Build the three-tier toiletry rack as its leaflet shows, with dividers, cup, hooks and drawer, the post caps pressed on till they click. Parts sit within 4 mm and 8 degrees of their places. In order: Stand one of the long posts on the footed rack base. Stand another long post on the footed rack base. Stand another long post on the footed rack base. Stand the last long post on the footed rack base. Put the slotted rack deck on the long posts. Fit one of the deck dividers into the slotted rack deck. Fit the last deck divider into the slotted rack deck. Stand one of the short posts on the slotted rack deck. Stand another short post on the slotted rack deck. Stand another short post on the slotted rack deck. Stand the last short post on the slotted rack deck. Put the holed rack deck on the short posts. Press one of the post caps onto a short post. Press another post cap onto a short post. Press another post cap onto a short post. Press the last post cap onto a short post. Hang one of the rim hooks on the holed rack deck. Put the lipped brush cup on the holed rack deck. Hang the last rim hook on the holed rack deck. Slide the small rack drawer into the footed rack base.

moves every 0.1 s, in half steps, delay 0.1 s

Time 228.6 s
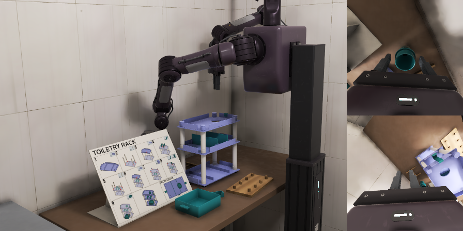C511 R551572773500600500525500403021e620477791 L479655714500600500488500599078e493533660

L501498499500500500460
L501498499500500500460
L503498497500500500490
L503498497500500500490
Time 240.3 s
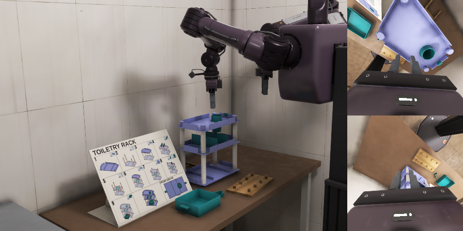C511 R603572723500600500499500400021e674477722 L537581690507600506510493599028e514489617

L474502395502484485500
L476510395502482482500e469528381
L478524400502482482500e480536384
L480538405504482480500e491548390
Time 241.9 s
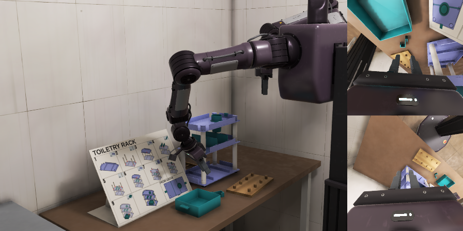C511 R603572723500600500499500400021e674477722 L527645645549584522460499592028e506528580

L504570502502494496500
L504546502500496497500
L503522500
hold
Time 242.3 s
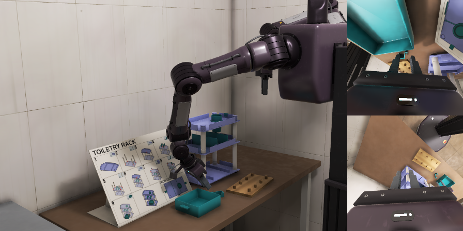C511 R603572723500600500499500400021e674477722 L528657645552582524458500591028e507536586

hold
hold
hold
L501498501
L504498504
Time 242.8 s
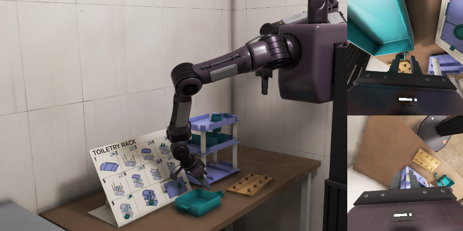C511 R603572723500600500499500400021e674477722 L527657646551582524458500591028e507536586

hold
hold
hold
L510510505499500501500e500504518
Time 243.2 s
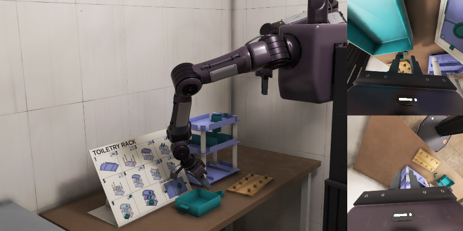C511 R603572723500600500499500400021e674477722 L528657646551582524458500591028e507536586

L519524510
L523528511
L522528510
L519528507
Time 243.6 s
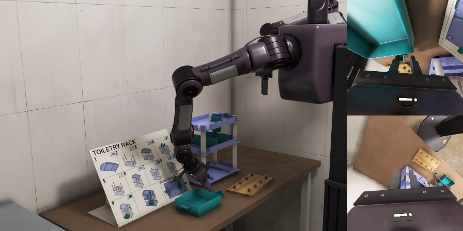C511 R603572723500600500499500400021e674477722 L532663649551583523458501591028e508540591

L517524507
L511512503
L506502500
hold
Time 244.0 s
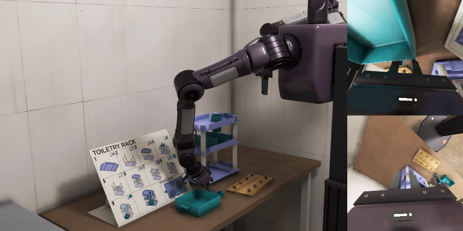C511 R603572723500600500499500400021e674477722 L534667650551583523458500591028e509543593

L501498499500500500472
L501498499
hold
hold
hold
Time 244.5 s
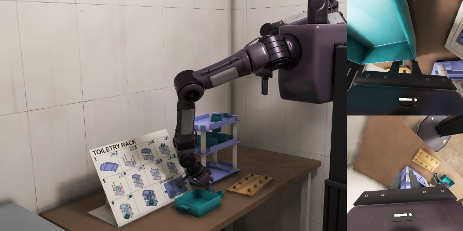C511 R603572723500600500499500400021e674477722 L534667649551583523458500591011e509543593

hold
hold
hold
L501474499503500503500
L500446500505502506500
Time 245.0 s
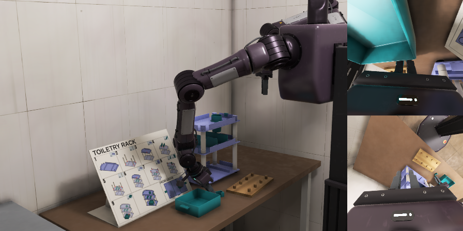C511 R603572723500600500499500400021e674477722 L534665649550583524458499591009e509541591

L499420501510506515500
L499402501517512522500
L497394503521516530500e496432426
L495392507525518537500e506442422
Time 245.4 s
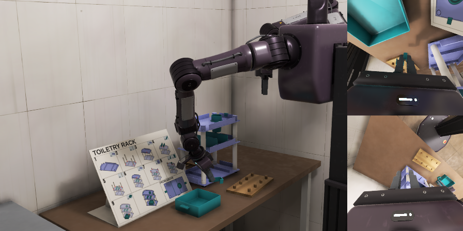C511 R603572723500600500499500400021e674477722 L533644650538587531466482592009e506528577

L492392509527522546500e516454419
L488394511527526554500
L487400512523528559500
L485404516520528562500
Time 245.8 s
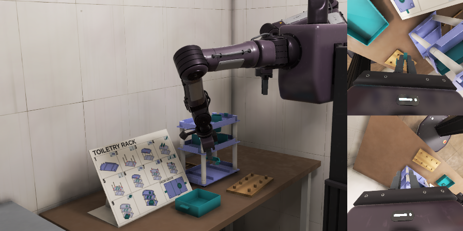C511 R603572723500600500499500400021e674477722 L530621652510589544497456590009e512520558

L482408519516528563500
L479410521512528567500
L476410530507526568500
L469410538503522567500
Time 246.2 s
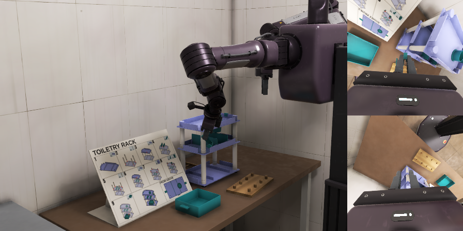C511 R603572723500600500499500400021e674477722 L525600657476581554539457582009e515518552

L461416553498520564500
L455426567495516561500e453480601
L451448578496512552500e456476616
L453474582495508542500e469482616
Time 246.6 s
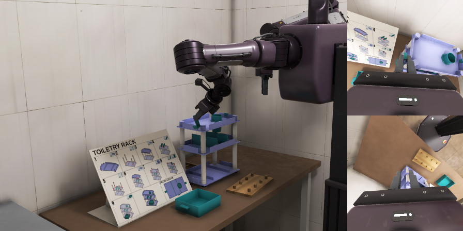C511 R603572723500600500499500400021e674477722 L515585672450565557563483576009e507515570

L471510566494506532500
L486540545496504522500
L499548523498502515500
L505540509500500508500
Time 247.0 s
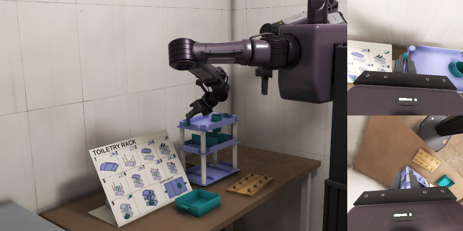C511 R603572723500600500499500400021e674477722 L510590683440557556567498574009e504515584

L506524500500500503500
hold
L503500497
hold
hold
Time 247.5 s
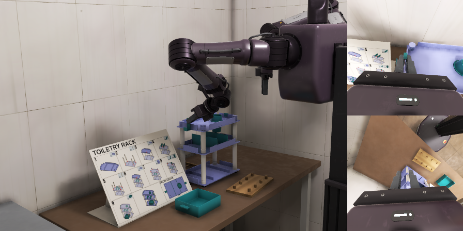C511 R603572723500600500499500400021e674477722 L511594683439556556567499574009e504515590

hold
hold
hold
hold
L503500497
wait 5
L501500501
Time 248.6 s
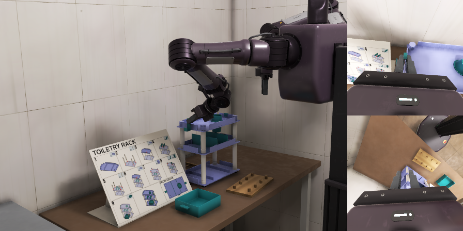C511 R603572723500600500499500400021e674477722 L511594683439556556567499574009e504515590

L505500503
L507500505
L507498505
L505500503
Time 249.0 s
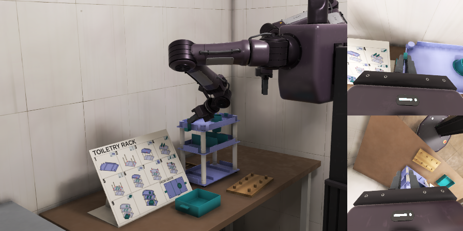C511 R603572723500600500499500400021e674477722 L511594685439556556567499574009e504517591

L506506500
L504508499
L501508499
L501508499
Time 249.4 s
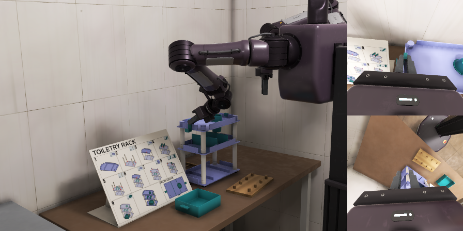C511 R603572723500600500499500400021e674477722 L512596685439556556567500574009e504516593

L501508499
L501508499
L501508499
L501508499
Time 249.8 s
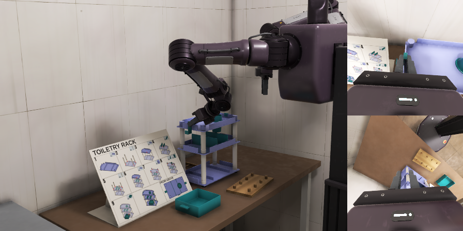C511 R603572723500600500499500400021e674477722 L512598685439556556567499574009e504516594

L503508497
L503506497
hold
hold
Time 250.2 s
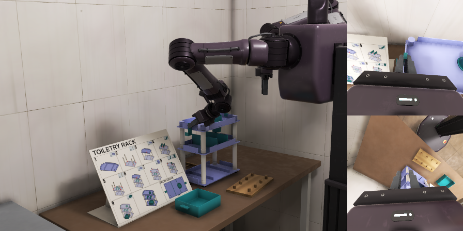C511 R603572723500600500499500400021e674477722 L512600685439556556567499574009e504515595

L501500499500502500513
hold
hold
hold
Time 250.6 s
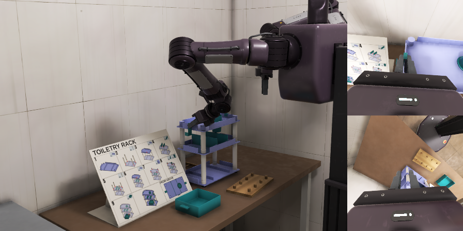C511 R603572723500600500499500400021e674477722 L512600685439556557568499573009e504514596

hold
hold
L504496496
L515486487
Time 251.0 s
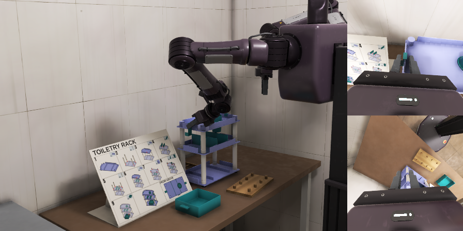C511 R603572723500600500499500400021e674477722 L512600685440556557568499573022e504515596

L526474475
L529458469499504499500
L525452465496510498508
L516472451495514497500e507472424
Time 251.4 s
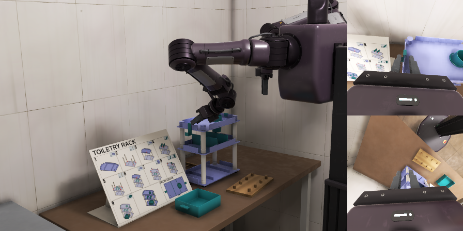C511 R603572723500600500499500400021e674477722 L518592678442558558571500571022e504515585

L510498443495516497500e515470412
Re496502501 L506516447495518497500e521506404
L500528455496518498500e527534409
L497534457496518498500e530538417
